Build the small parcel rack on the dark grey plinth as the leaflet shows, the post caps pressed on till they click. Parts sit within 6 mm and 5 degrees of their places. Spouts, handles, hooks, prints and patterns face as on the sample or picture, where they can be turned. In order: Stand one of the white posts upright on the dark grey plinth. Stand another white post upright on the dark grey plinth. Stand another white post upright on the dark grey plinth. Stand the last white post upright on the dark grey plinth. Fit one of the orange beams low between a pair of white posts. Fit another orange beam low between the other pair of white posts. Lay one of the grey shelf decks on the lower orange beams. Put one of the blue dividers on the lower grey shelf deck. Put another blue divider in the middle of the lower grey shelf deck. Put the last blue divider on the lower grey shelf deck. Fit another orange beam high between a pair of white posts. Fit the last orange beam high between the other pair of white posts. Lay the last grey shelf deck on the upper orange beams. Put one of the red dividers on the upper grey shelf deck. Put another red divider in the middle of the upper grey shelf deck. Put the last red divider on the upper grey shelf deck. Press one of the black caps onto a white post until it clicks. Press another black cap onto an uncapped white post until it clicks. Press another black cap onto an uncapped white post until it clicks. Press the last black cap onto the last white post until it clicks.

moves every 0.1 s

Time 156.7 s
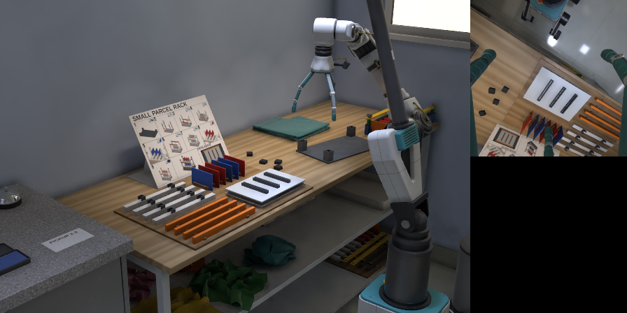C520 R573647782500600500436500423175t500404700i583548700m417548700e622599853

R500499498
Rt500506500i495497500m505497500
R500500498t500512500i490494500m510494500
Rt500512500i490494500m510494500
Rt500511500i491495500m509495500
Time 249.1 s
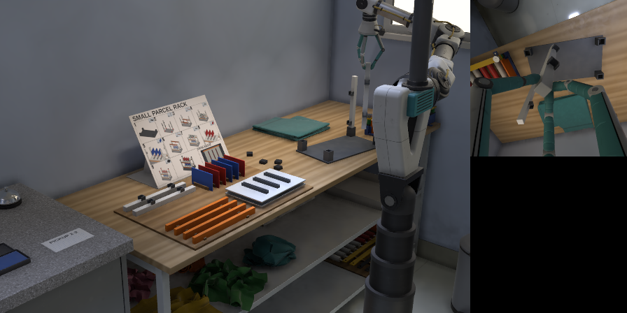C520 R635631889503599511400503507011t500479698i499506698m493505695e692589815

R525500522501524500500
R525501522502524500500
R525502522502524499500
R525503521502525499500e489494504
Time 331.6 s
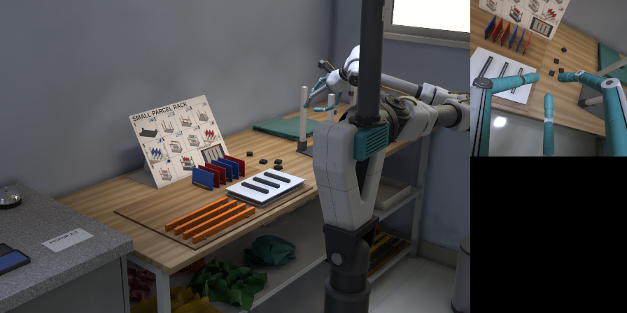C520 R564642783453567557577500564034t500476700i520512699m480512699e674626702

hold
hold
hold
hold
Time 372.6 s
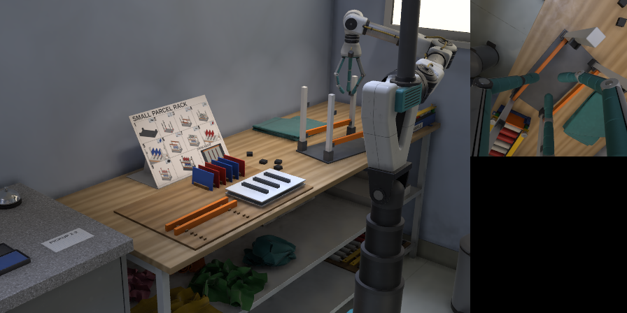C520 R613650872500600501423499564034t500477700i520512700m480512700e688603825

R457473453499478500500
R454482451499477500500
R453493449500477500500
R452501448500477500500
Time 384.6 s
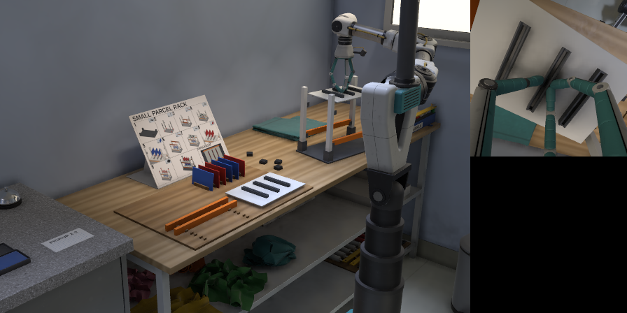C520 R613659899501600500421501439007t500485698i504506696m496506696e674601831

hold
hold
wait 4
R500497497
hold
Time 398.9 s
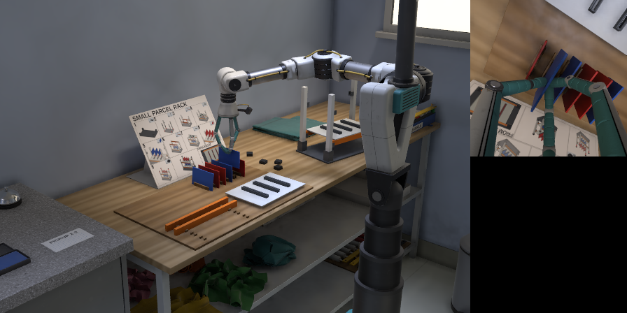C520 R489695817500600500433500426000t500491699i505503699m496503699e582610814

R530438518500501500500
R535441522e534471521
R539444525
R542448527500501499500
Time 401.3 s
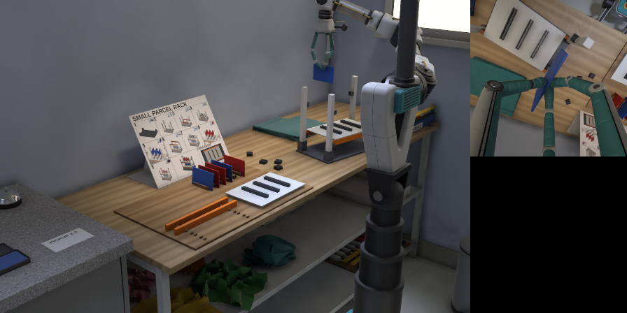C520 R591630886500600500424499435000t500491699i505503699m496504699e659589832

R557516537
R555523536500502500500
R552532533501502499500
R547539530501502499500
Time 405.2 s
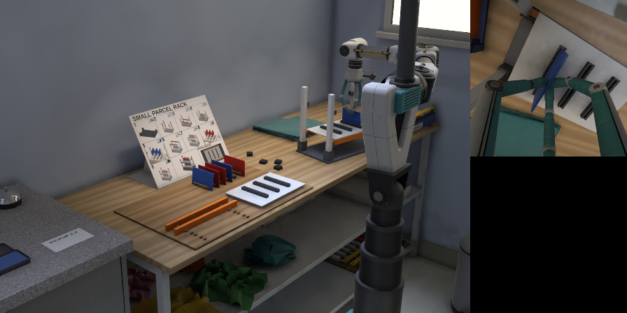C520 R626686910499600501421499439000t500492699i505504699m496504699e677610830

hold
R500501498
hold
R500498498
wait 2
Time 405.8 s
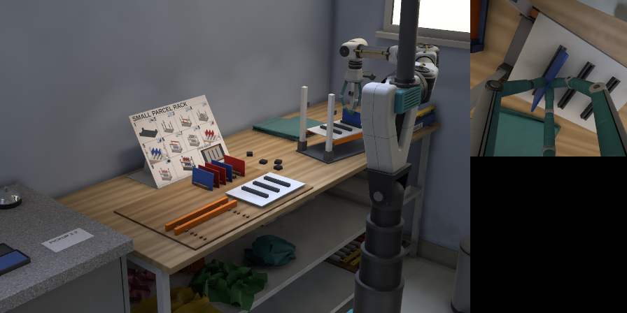C520 R626687910499600501421499439000t500492699i505504698m496504699e677610831

R500499498
hold
Rt499512496i485492494
Rt499511496i487493494m511492495
Rt500505499i494497498m505496498
Rt500499500i501500500m499500500
Rt500499500i501500500m499500500
Rt500499500i501500500m499501500
Rt500498500i502501500m498501500
Rt500496500i503502500m497502500
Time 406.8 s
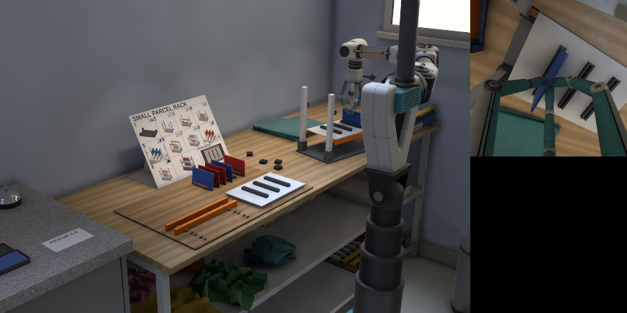C520 R626687910499600501421499439005t500489699i506505699m494505700e677610831

Rt500491500i509504500m490505500
Rt500493500m491504500
Rt500497500i506502500
Rm498500500
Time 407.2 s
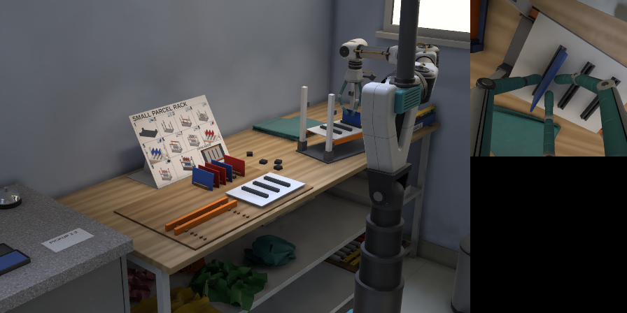C520 R626687910499600501421499439024t500481699i515509699m484510700e677610831

hold
hold
hold
hold
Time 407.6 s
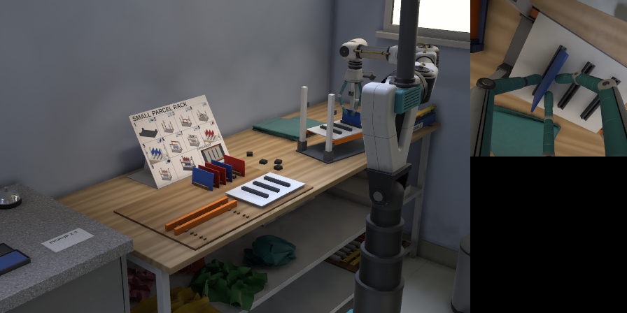C520 R626687910499600501421499439024t500481699i516509699m484509700e677610831

hold
hold
hold
hold
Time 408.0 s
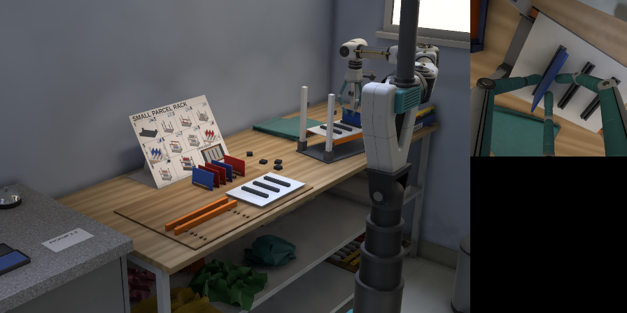C520 R626687910499600501421499439024t500481699i516509699m484509700e677610830

hold
R500491498
R500482498
R499466497
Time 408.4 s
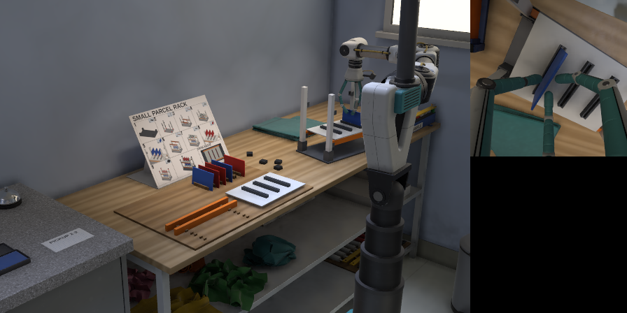C520 R626685910499600501421499439024t500481699i516509699m484509700e678609830

R497452495
R491441491
R484437486
R475440480
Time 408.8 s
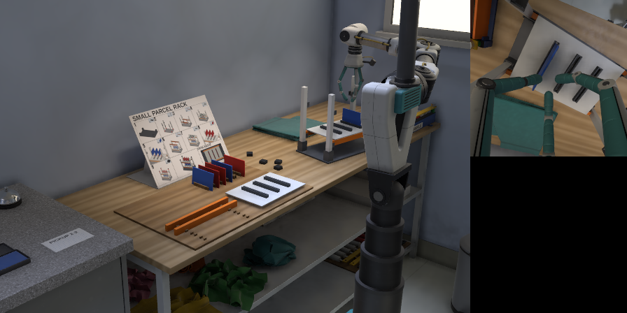C520 R624668908499600501421499439024t500481699i516509699m484509700e677606831

R466445474500499500500e485483504
R458455468500498499500e483482504
R451464464
R448475461500498500500
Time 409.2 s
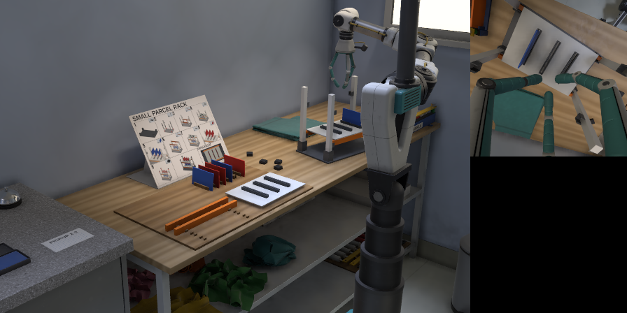C520 R611652899499600501422500438024t500481699i516509699m484509700e673600831

R445483460499498500500
R444491459499498500500
R442496458499498500500
R442502458500498500500e474494505
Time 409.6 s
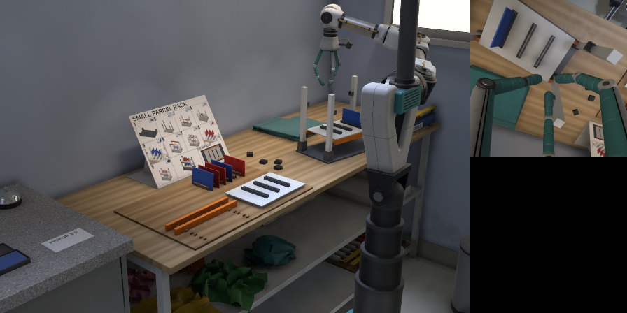C520 R592648886500600501423500436024t500481699i516509699m484509700e665598833

R443505458500498501500e473495505
R444508458500498500500e471495504
R444511459499498501500e468496504
R444513459499497500500
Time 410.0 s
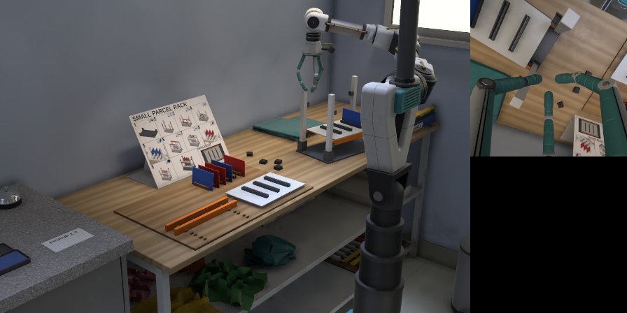C520 R572651872500600501425501434024t500481699i516509699m484509700e655596834

R444515460
R445516460500498500500
R445518460500498501500
R446520460500498501500e460502499
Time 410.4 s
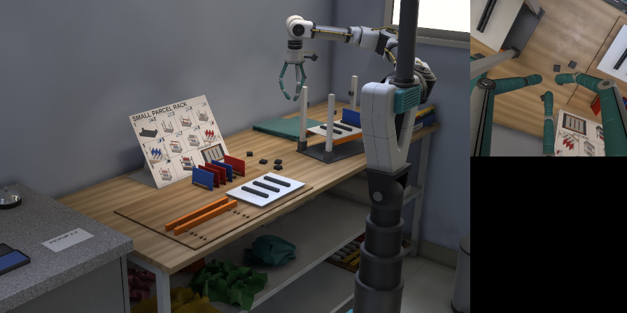C520 R556656861500600500426500433024t500481699i516509699m484509700e642596835

R446521460500498501500
R446522461500498500500
R446523461500498500500
R447525461500498500500
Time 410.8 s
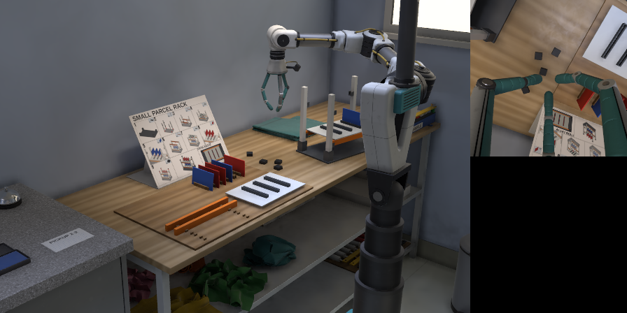C520 R535664846500600500428500431024t500481699i516509699m484509700e626597834

R447525461500498501500e452508489
R448526461500498501500
R448527462500498501500
R448527463500498501500
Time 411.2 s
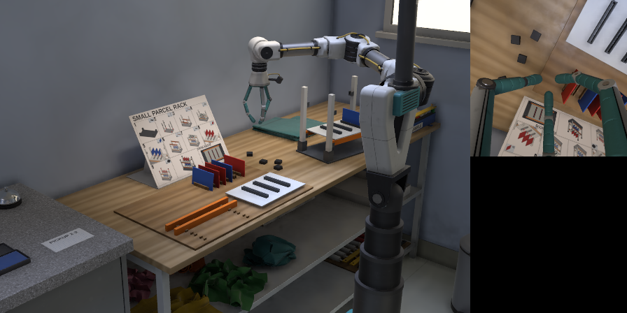C520 R517674834500600500429500429024t500481699i516509699m484509700e609600829

R449529463500498500500
R449531463500498500500e448517474
R450532463500498500500e450518471
R451533463500498501500e450518468
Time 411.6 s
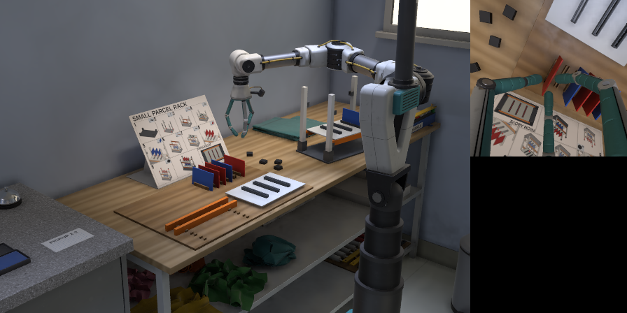C520 R500684822501600500431500427024t500481699i516509699m484509700e591605821

R453536464501498501500
R456537468501498501500
R463536473
R475531481
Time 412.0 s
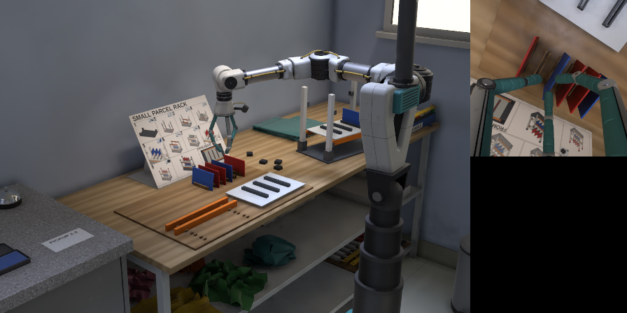C520 R484697811501600500433500426024t500481699i516509699m484509700e576613809

R488524490
R497514496
R500506499
hold
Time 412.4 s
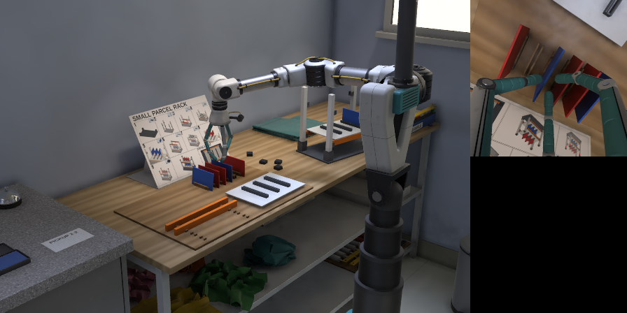C520 R481703809500600500433500426024t500481699i516509699m484509700e573617806

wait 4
R501499499
hold
hold
R501500499
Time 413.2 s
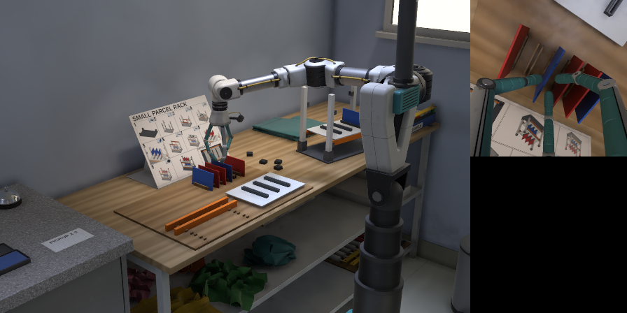C520 R481704809500600500433500426024t500481699i516509699m484509700e573617806

R502501498500499500500
R503503498
R502504498
R502505498
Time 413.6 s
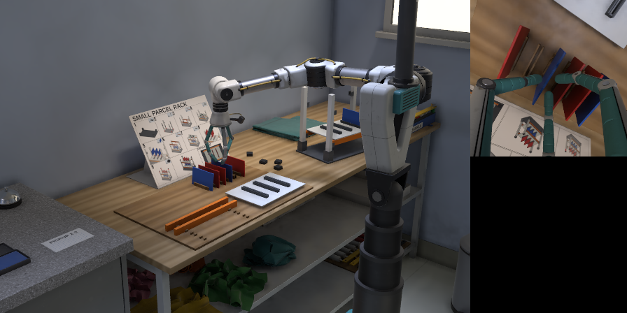C520 R482705809500600500433500425024t500481699i516509699m484509700e573618806

R501505498
R501505498
R500505498
R500505498
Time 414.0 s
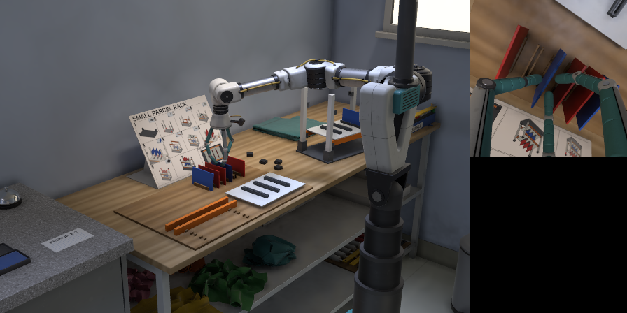C520 R482707809500600500434500425024t500481699i516509699m484509700e573619806

R500505498
R501505499
R501504499
hold
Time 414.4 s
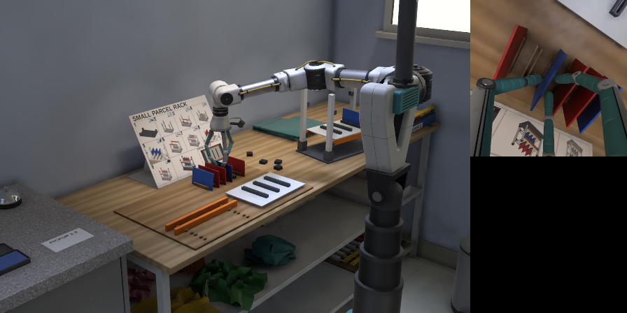C520 R482709809500600500434500425024t500481699i516509699m484509700e573620806

R500500499500500500500
hold
hold
hold
Rt500504501i497498501m505497500
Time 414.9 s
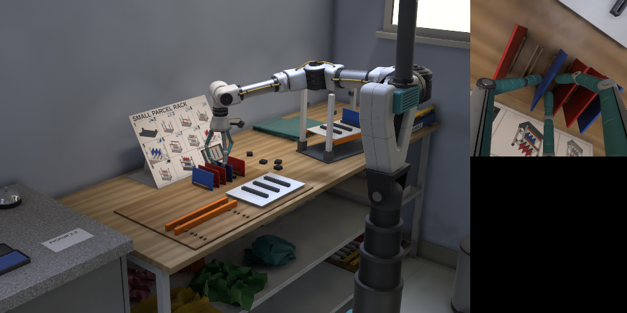C520 R482709809500600500433500425024t500482699i516509699m484509700e573621806

hold
Rt500505500i496498500m505497500
Rt500506500i495497500m505497500
Rt500506500i495497500m505497500
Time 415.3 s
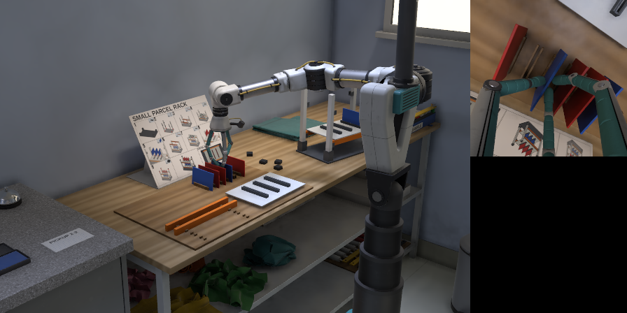C520 R482709809500600500434500425009t500489700i510506700m491505700e573620806

Rt500506500i495497500m505497500
Rt500501500i495497500m501499500
Ri495497499
Ri494496499
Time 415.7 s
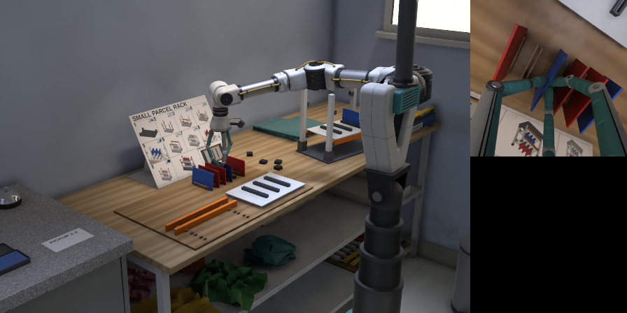C520 R482709809500600500434500425005t500490701i506504700m492505700e573620806

Rt500508497i494496497m508495497
Rt500513495i489493494m514492494
Rt500516494i485490492m517490492
Rm515490493
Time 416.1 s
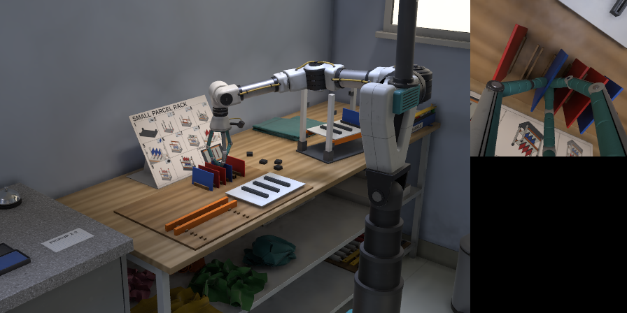C520 R482709809500600500434500425001t500492699i504504699m495504699e573620806

Rt500514495
Ri486490493
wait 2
R501492498
R501483499e500490501
R505468502e504481506
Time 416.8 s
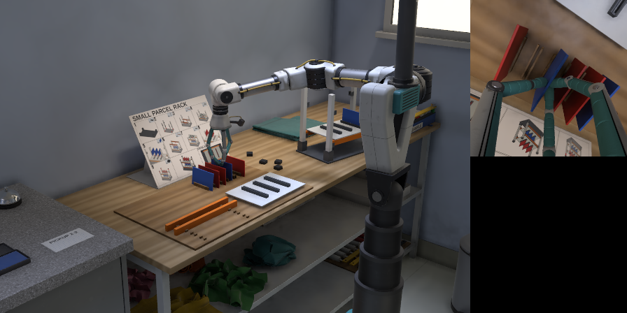C520 R482707809500600500434500425000t500492699i504504699m495504699e573619806

R511456505e510475512
R520447512500501500500e520471520
R529445517e527470525
R536446523
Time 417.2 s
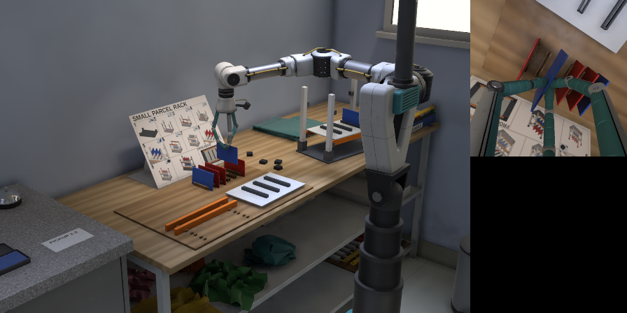C520 R488690813500600500433500426000t500492699i504504699m495504699e580610812

R540449525500502500500
R542452527
R544454528500502500500
R544455529e541478521
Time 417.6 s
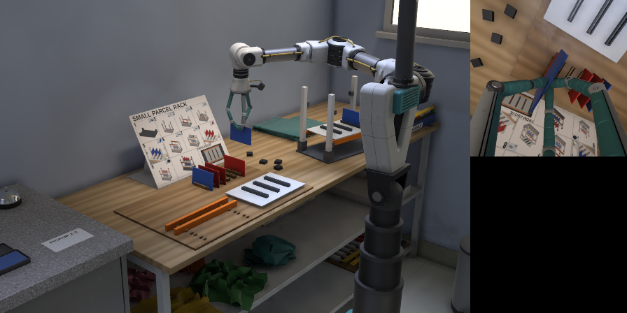C520 R503674823499600500431500427000t500492699i504504699m495504699e594601822

R546457529499502499500
R547458530500502499500
R548460531500502499500
R548461531500502500500
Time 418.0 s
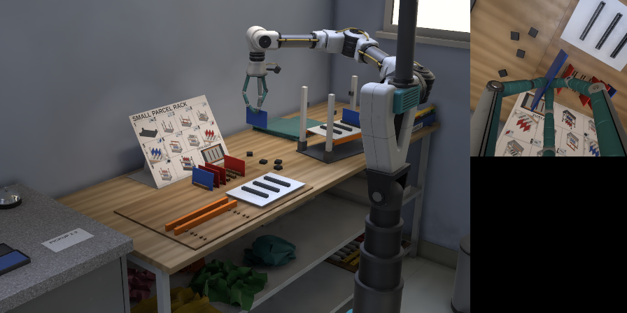C520 R518660834499600500430499429000t500492699i504504699m495504699e609595829

R548462531500502500500e543487511
R549464532e543488509
R550465533500502499500e541490507
R551467533500502499500e541494506
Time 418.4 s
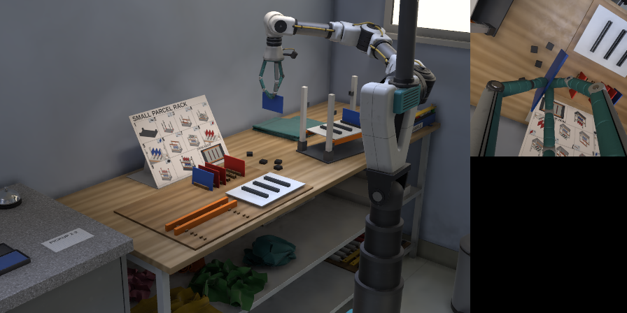C520 R535648845499600500428499430000t500492699i504504699m495504699e624591832

R552469533500502499500e539495505
R552470533500502500500i487489493e541495503
R553471534500502500500
R553474535500502500500
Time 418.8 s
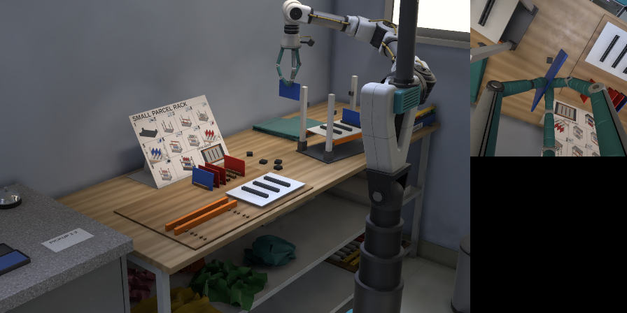C520 R553639857498600500427499432000t500492699i504504699m495504699e638589833

R554476535500502499500
R555480536501502499500
R555482536501503500500e533502499
R556486536e531503499
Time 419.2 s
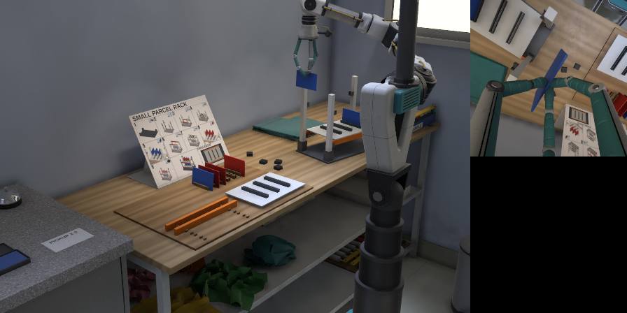C520 R569633869498600500425499434000t500492699i504504699m495504699e650589833

R557490536500502500500e530504498
R557497537500502499500e527508498
R557503537501502499500e528510497
R555512536501503500500
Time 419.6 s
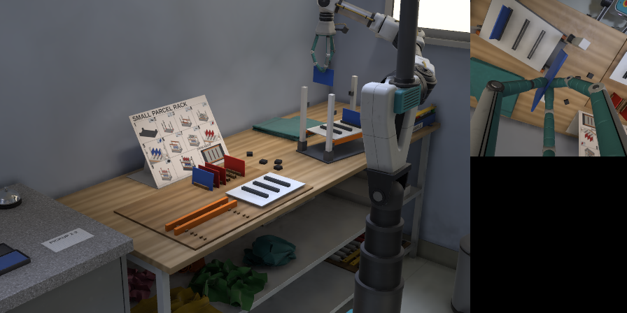C520 R590632883498600500423499436000t500492699i504504699m495504699e661591833

R553521534
R548532531500502500500
R542542527
R534551521501502499500
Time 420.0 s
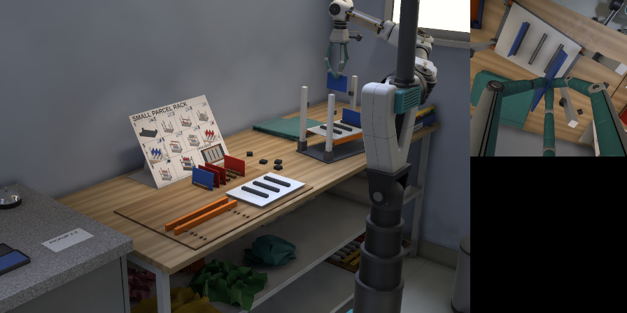C520 R606644894498600500422498437000t500492699i504504699m495504699e669597832

R528557517
R520562511501501500500e517519497
R514564507e514517497
R508563503
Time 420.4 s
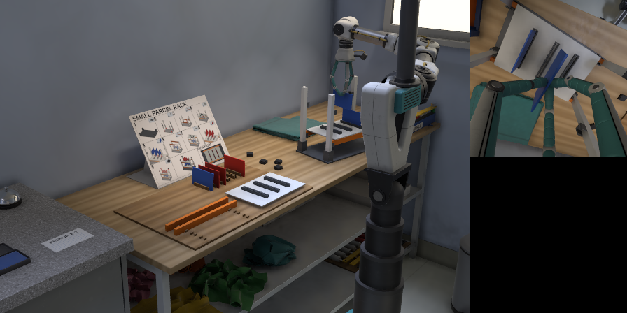C520 R613665899498600500421499438000t500492699i504504699m495504699e676604831

R504558500
R502545499
R501531499
R500516498
